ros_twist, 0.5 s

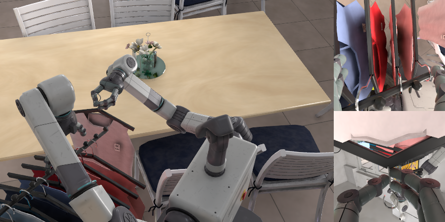R 507 -28 625, -14 99 0, -99 -14 0, 0, tips 0 -8 145, 12 7 146, -12 7 146. L 408 259 745, 0 0 -100, 0 -100 0, 126, tips 0 75 145, 12 -74 147, -12 -74 147. Camera -144 797 1728, 28 -62 -73, -87 -48 7

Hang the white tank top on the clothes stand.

right_twist: {linear: {x: -0.146, y: 0.081, z: -0.031}, angular: {x: 0.01, y: 0.00, z: -0.14}}
right_gripper: {position: 0.000}
right_thumb: {thumb_x: 0.000, thumb_y: 0.000, thumb_z: 0.000}
right_index: {index_x: 0.000, index_y: 0.000, index_z: 0.000}
right_middle: {middle_x: 0.000, middle_y: 0.000, middle_z: 0.000}
left_twist: {linear: {x: 0.000, y: 0.000, z: 0.000}, angular: {x: 0.00, y: 0.00, z: 0.00}}
left_gripper: {position: 0.126}
left_thumb: {thumb_x: 0.000, thumb_y: 0.000, thumb_z: 0.000}
left_index: {index_x: 0.000, index_y: 0.000, index_z: 0.000}
left_middle: {middle_x: 0.000, middle_y: 0.000, middle_z: 0.000}
